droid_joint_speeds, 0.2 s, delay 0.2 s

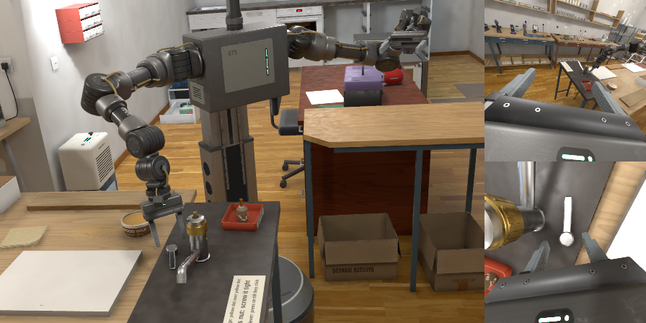R joints 94 63 -121 87 -51 -1 -58, 535 -527 53, 23 2 -97, -12 -99 -5, 64. L joints 46 64 -6 104 -62 32 -107, 534 343 450, 44 -88 -17, -90 -44 -4, 110. Torso joints 813. Base. Camera 1802 -944 800, -82 43 -37, 49 87 -8

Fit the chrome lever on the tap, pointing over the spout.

[-0.03, -0.02, 0.00, -0.02, 0.03, 0.00, 0.00, 0.42, 0.00, 0.00, -0.01, -0.01, 0.00, 0.00, -0.01, 0.00, 0.000, 0.000, 0.000, 0.00]
